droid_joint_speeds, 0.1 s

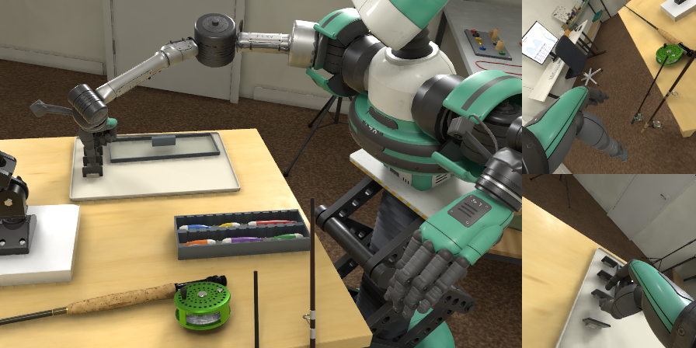R joints 108 34 -113 55 -108 101 -48, 627 -408 776, -1 -8 -100, -37 -93 8, 9, tips 15 29 125, 15 64 125, 6 44 74, -10 41 66, -22 39 59. L joints 100 117 -62 134 96 -70 20, 387 400 967, -1 1 -100, -100 0 1, 96, tips 15 12 123, 21 -106 124, 4 -106 125, -13 -107 122, -28 -104 102. Torso joints 142. Base. Camera 867 733 1428, -45 -73 -52, -87 48 9

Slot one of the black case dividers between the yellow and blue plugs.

[0.00, 0.00, 0.00, 0.00, 0.00, 0.00, 0.00, 0.98, 0.000, 0.013, 0.000, 0.000, -0.015, 0.000, 0.000, 0.000, 0.000, 0.000, 0.000, 0.000, 0.000, 0.000, 0.000, 0.00, 0.00, 0.00, 0.00, 0.00, 0.00, 0.00, 0.00, 0.000, 0.000, 0.000, 0.000, 0.000, 0.000, 0.000, 0.000, 0.000, 0.000, 0.000, 0.000, 0.000, 0.000, 0.000, 0.000, 0.000, 0.000, 0.00]
